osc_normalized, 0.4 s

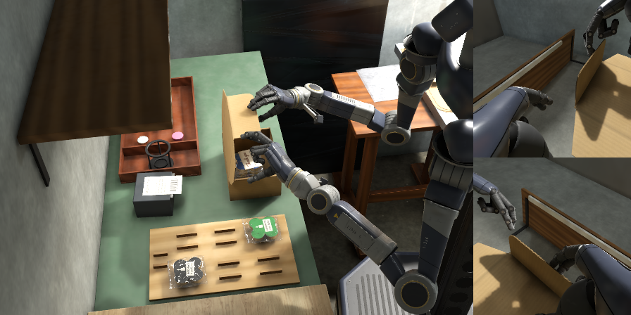R 558 -155 217, 83 49 -26, 9 35 93, 66, tips 15 9 125, 24 94 124, 6 86 125, -10 41 63, -22 40 56. L 564 64 241, 90 -27 -35, -11 63 -77, 96, tips 15 13 123, 24 -106 124, 6 -106 125, -10 -40 66, -21 -39 60. Base. Camera 485 1127 1250, 8 -72 -69, -100 -6 -4

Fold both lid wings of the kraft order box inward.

[-0.069, -0.255, 0.022, -0.138, -0.038, 0.085, -1.00, -0.002, -0.075, -0.009, 0.007, -0.004, 0.018, -0.002, 0.104, -0.005, 0.000, -0.001, 0.006, 0.000, 0.000, 0.000, 0.000, 0.000, 0.000, 0.000, 0.000, 0.000, -1.00, 0.000, 0.000, 0.000, 0.000, 0.000, 0.000, 0.000, 0.000, 0.000, 0.000, 0.000, 0.000, 0.000, 0.000, 0.000, 0.000, 0.000, 0.000]
